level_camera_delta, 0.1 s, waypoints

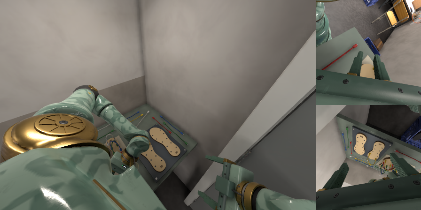R 161 400 123, -31 76 57, -37 45 -81, 100. L -189 506 116, -56 58 -60, -82 -51 27, 26. Base. Head 46 39. Camera 631, 0 63 78, 100 0 0

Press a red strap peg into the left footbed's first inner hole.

R500500501501500500500 L481534451467531465500 B500500501 E497501
